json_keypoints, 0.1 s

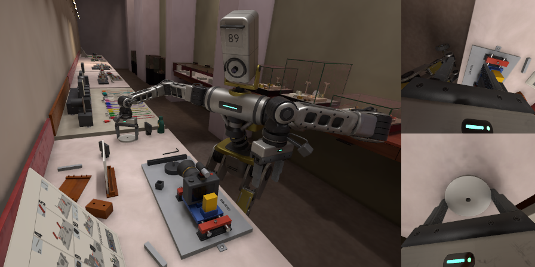R 274 -559 833, 0 0 -100, 57 -82 0, 97. L 380 300 1008, 0 0 -100, 91 -41 0, 64. Base. Camera 920 461 1354, -74 -56 -38, -62 78 7
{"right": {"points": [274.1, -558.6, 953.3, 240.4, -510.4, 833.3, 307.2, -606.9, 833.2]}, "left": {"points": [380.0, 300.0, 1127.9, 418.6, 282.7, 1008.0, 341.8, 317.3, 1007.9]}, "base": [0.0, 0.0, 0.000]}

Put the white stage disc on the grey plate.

{"right": {"points": [273.8, -558.5, 956.3, 243.2, -514.6, 836.2, 304.4, -602.8, 836.4]}}
